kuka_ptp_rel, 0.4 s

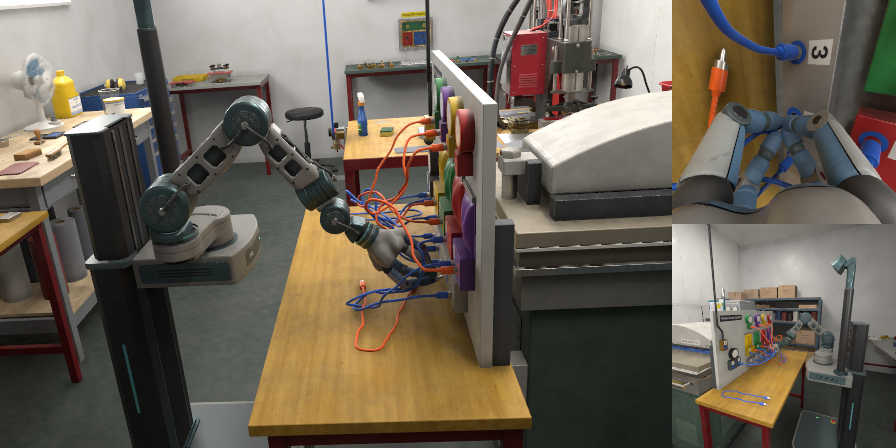R joints 97 -101 42 109 3 -24 49, 619 -144 875, 80 0 -60, 43 -71 56, 6, tips 0 -17 155, 10 0 157, 0 7 157, -16 0 154. Torso joints 581. Base. Camera 522 -1462 1522, -8 93 -36, 100 6 -7

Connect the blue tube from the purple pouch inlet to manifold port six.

PTP_REL {A1 -1.12, A2 1.13, A3 0.29, A4 -1.44, A5 -0.03, A6 1.16, A7 -0.07}
GRIP(0.0)
SET_thumb({thumb_x 0.0, thumb_y 11.2, thumb_z -9.2})
SET_index({index_x -14.4, index_y 0.0, index_z -17.9})
SET_middle({middle_x 0.0, middle_y -14.9, middle_z -17.9})
SET_ring({ring_x 15.7, ring_y 0.0, ring_z -14.5})
